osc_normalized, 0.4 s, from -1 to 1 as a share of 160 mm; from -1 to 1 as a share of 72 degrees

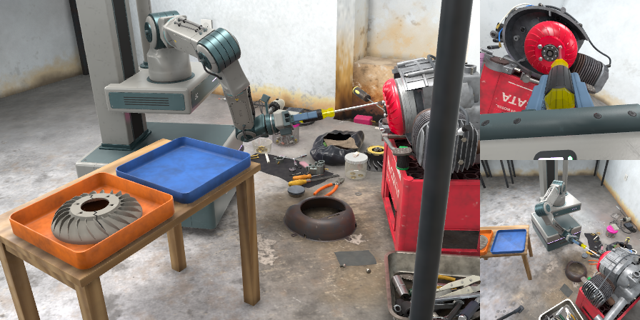R 558 -58 392, 97 14 18, 3 -87 49, 31. Base. Camera 747 -1588 952, -25 87 -42, 97 25 -6

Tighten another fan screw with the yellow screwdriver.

[-0.003, 0.019, -0.002, 0.616, 0.082, 0.118, 0.62, 0.000, 0.000, 0.000]
